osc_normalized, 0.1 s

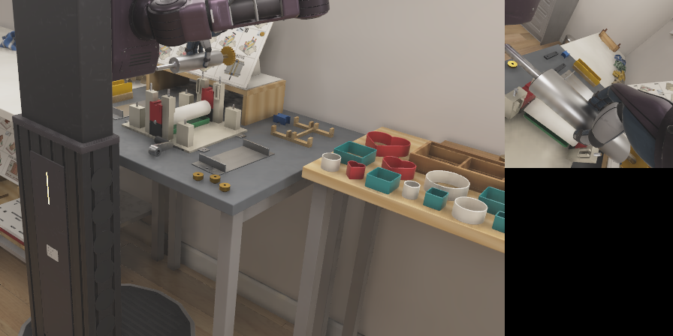R 314 -28 1025, 0 -1 -100, 0 100 -1, 36, tips 14 15 104, 18 63 105, 3 63 106, -11 64 102, -23 64 92. Base. Camera -863 -1088 1415, 74 53 -40, 61 -79 8

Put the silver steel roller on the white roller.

[-0.014, 0.042, -0.113, 0.000, 0.000, 0.000, 0.47, 0.000, 0.000, 0.000, 0.000, 0.000, 0.000, 0.000, 0.000, 0.000, 0.000, 0.000, 0.000, 0.000, 0.000, 0.000, 0.000, 0.000, 0.000]
